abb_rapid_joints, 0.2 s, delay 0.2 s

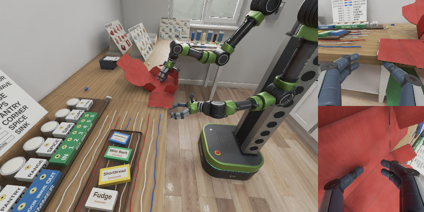R joints -15 25 83 -5 -98 -50, 676 -14 33, 43 55 -72, 21 72 67, 39, tips 0 -26 144, 12 30 146, -12 30 146. L joints 17 -12 99 72 -50 13, 591 277 -2, 96 16 -24, 13 -98 -14, 55, tips 0 37 146, 12 -35 147, -12 -35 147. Torso joints 550. Base. Camera 636 887 506, 4 -79 -62, -100 -8 4
T_ROB_R: MoveAbsJ [-14.8,25.3,83.0,-5.3,-97.9,-50.3], vmax, fine, tool0;
T_ROB_R: g_MoveTo 38.8;
T_ROB_R: Set_thumb [0.0,-25.7,144.0];
T_ROB_R: Set_index [11.5,30.3,146.2];
T_ROB_R: Set_middle [-11.5,30.0,146.4];
T_ROB_L: MoveAbsJ [17.3,-11.6,98.7,71.7,-50.1,12.6], vmax, fine, tool0;
T_ROB_L: g_MoveTo 55.1;
T_ROB_L: Set_thumb [0.0,36.9,145.7];
T_ROB_L: Set_index [11.5,-35.2,147.0];
T_ROB_L: Set_middle [-11.5,-35.3,146.9];
Set_torso [549.7];
Set_base [0.0,0.0,0.0];

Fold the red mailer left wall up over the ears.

T_ROB_R: MoveAbsJ [-14.9,25.3,82.0,-4.8,-97.0,-50.2], vmax, fine, tool0;
T_ROB_R: g_MoveTo 54.1;
T_ROB_R: Set_thumb [0.0,-41.5,147.1];
T_ROB_R: Set_middle [-11.5,29.8,146.4];
T_ROB_L: MoveAbsJ [23.3,-10.7,108.0,57.6,-75.6,10.6], vmax, fine, tool0;
T_ROB_L: g_MoveTo 70.0;
T_ROB_L: Set_thumb [0.0,43.9,145.7];
T_ROB_L: Set_index [11.5,-43.2,147.0];
T_ROB_L: Set_middle [-11.5,-43.3,146.9];
Set_base [0.1,0.1,0.0];
